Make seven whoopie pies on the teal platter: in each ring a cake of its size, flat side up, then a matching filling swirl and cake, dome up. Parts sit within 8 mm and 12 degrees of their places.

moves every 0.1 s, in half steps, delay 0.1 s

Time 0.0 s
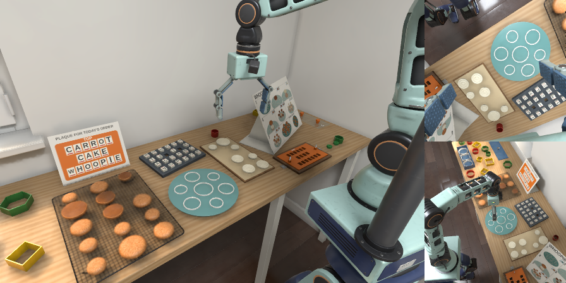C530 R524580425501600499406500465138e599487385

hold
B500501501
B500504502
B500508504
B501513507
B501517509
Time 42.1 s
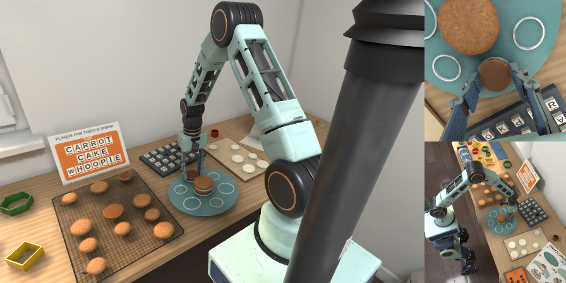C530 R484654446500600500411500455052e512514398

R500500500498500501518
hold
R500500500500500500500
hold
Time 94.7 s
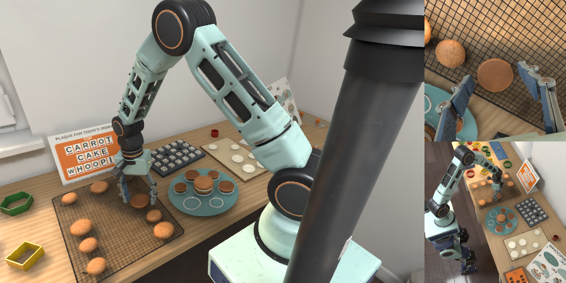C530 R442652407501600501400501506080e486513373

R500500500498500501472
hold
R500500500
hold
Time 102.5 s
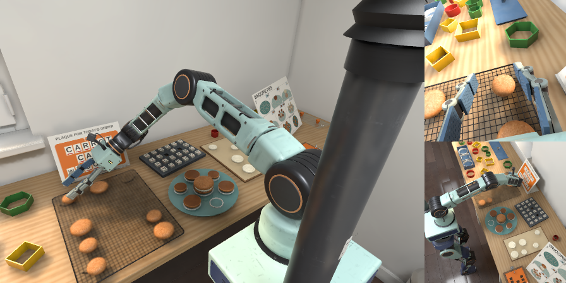C530 R383647411432553450441500580067e489554408

R498502501
R494504502
R492506503
R491506505
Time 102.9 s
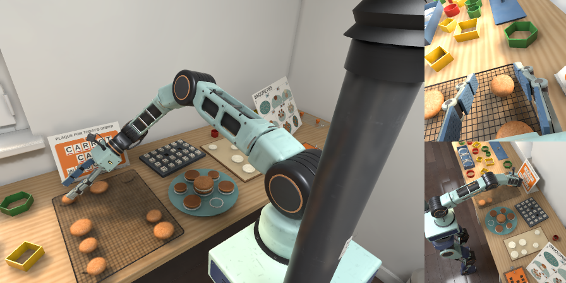C530 R383647411432553450441500581067e488554408

R493506504
R496508501
R498508501
R500510500
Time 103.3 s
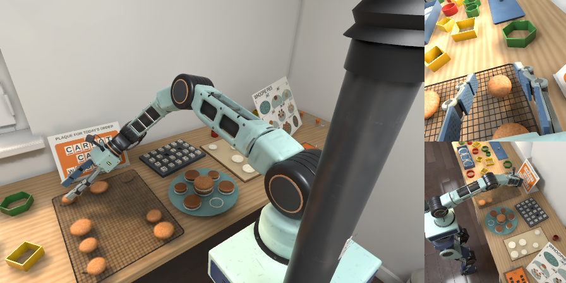C530 R381649412432553450441500581067e487557408

R500510500
R500510500
R500510500
R500510500
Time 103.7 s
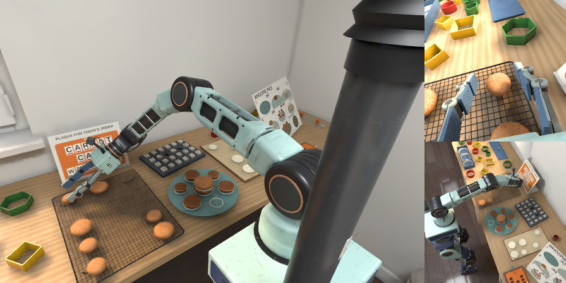C530 R382651412432553450441500581067e487558408

R500510500
R500510500
R500510500
R500510500
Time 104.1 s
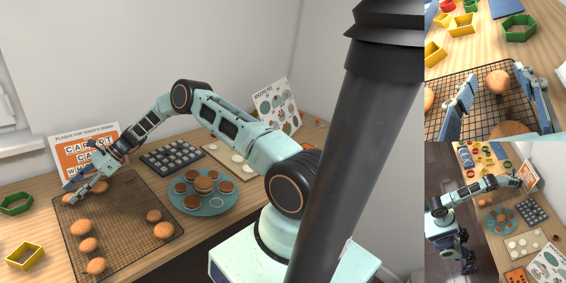C530 R382653412432553450441500581067e487560408

R500510500
R500512500
R500512500
R500500500
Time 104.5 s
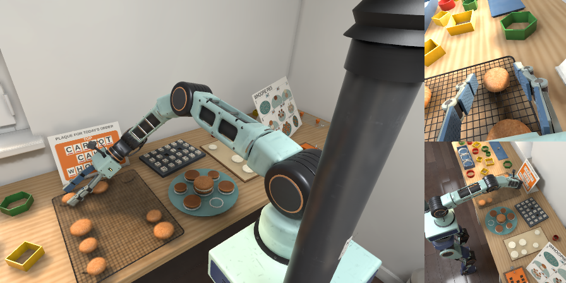C530 R381655412431553450441500581067e486562408

hold
hold
hold
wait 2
R500500500500500500495
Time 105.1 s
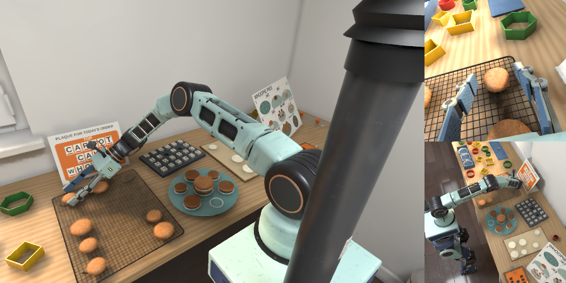C530 R381655412432553450441500581067e486562408

hold
R499498498500500500471
hold
R498498501
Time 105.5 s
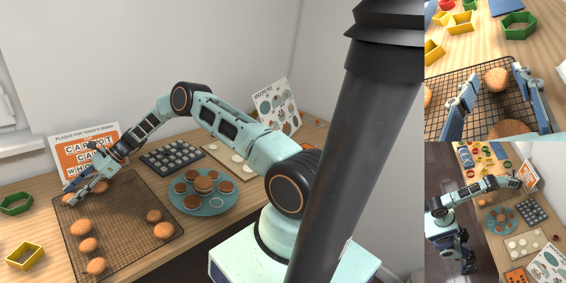C530 R382655412432553450441500581057e486562408

hold
R500498500
R501490497
R500480500502498499500
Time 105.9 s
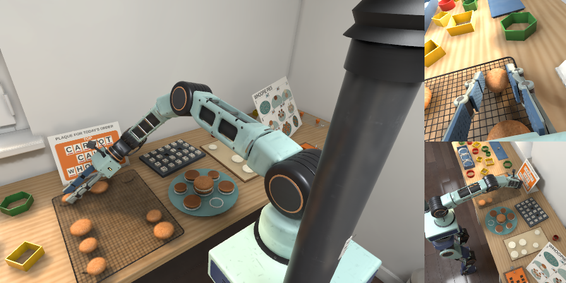C530 R381654412432553450441500581041e486562408

R498470501511494494500
R497466499522492489496
R496472493533488485500
R496480495541484482500
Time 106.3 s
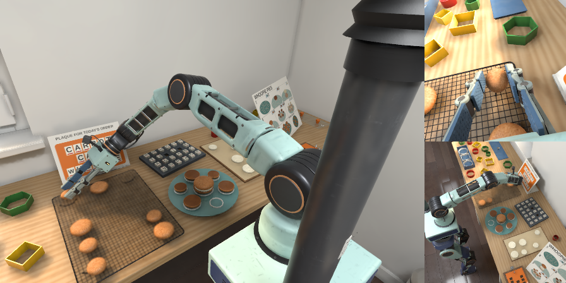C530 R381649412436559452438496578038e485554405

R494484496546482479500
R496486495546484479500
R496488493546484479500
R496490495546484479500
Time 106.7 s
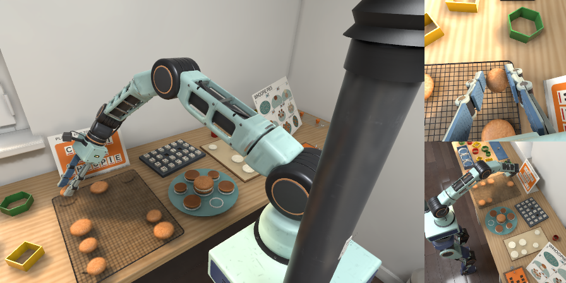C530 R380645411450580467427482566038e478542392

R496492495546484479500
R496496495546484479500
R496500495546482479500
R496504495546482479500
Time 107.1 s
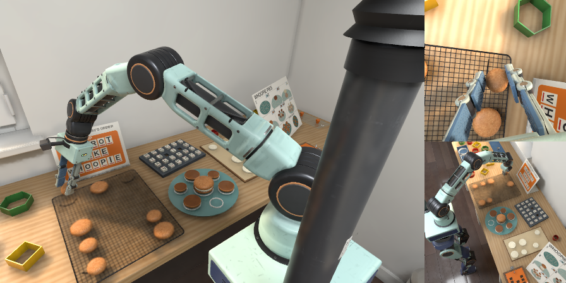C530 R380643410466594492416474548038e470536375

R498506494546484481500
R498508494546484481500
R499508496548484478500
R499510498548484478500
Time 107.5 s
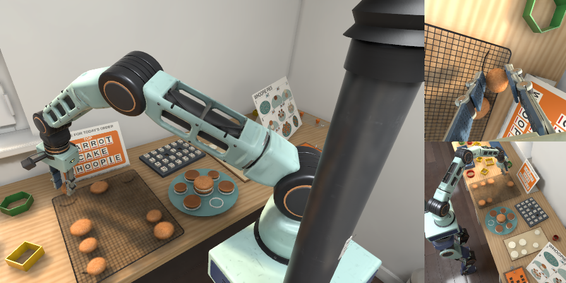C530 R379644409479596521408474527038e463537356

R501512496548482478500
R503512497546484479500
R502514499546484479500
R502516499546484481500
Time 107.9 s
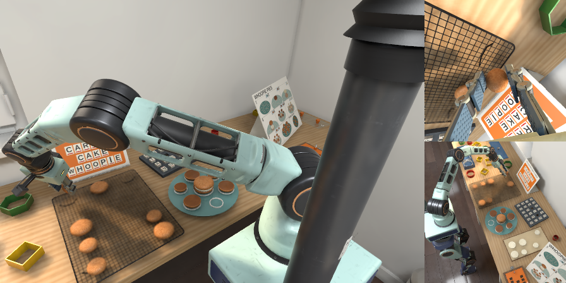C530 R379645409488586550402482507038e458545338

R502518499544484481500
R502520499541486482500
R503526501528490489500
R502528499516494492500
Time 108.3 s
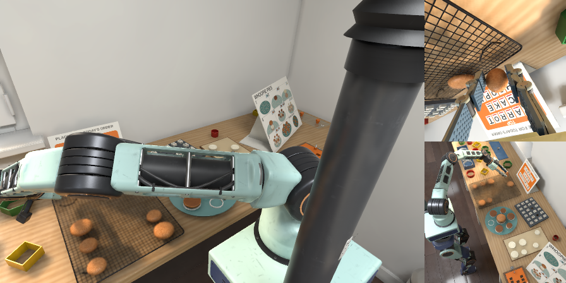C530 R379648409491567574400496492038e456560323

R503524501
R500520500
R500514500
R500512500500500500507
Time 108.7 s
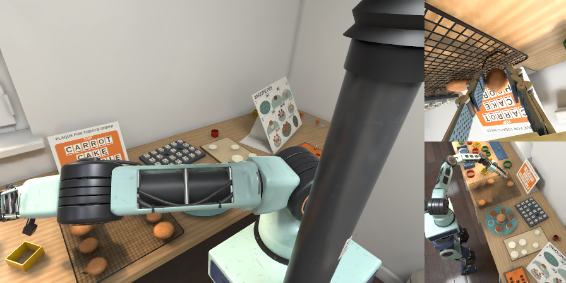C530 R380653409491561579401500489038e455567320

hold
R500508500498500501500
hold
R503508501498500501507
